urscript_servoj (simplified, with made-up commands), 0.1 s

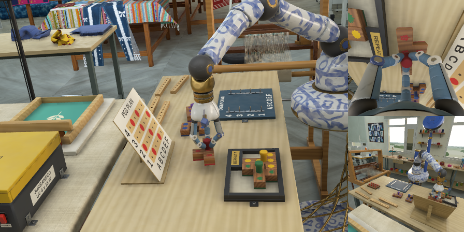R joints -9 54 28 69 -26 63 80, 587 243 79, 0 0 -100, 76 -65 0, 12, tips 0 -13 144, 13 7 144, -12 7 144. Torso joints 537. Base. Camera 771 1461 727, -7 -91 -40, -99 12 -10
servoj([-0.1629, 0.9414, 0.4937, 1.2117, -0.4458, 1.0981, 1.3989])
rq_move(234)
set_thumb([0.000, -0.013, 0.144])
set_index([0.013, 0.007, 0.144])
set_middle([-0.012, 0.007, 0.144])
set_torso([0.537])
set_base([0.000, 0.000, 0.0000])

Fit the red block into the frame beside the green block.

servoj([-0.1433, 0.9222, 0.5505, 1.1982, -0.4763, 1.1500, 1.1593])
rq_move(233)
set_thumb([0.000, 0.008, 0.131])
set_index([-0.015, -0.009, 0.123])
set_middle([0.015, -0.008, 0.124])
set_base([0.000, 0.000, -0.0001])
